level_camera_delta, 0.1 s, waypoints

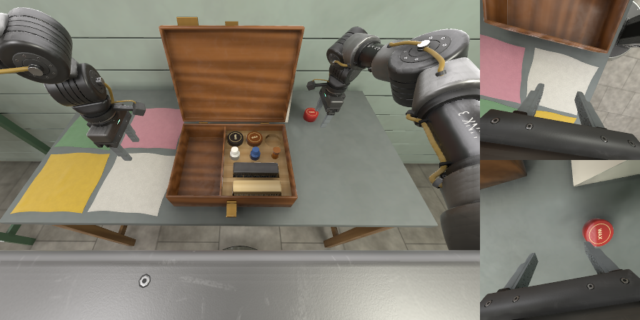R 338 537 562, 0 100 0, 1 0 100, 87. L -324 431 321, 0 100 1, -1 1 -100, 58. Base. Head 0 57. Camera 634, 0 84 54, 100 0 0

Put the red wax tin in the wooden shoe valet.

R500500499500499500500 L500500500499501500500 B506500500
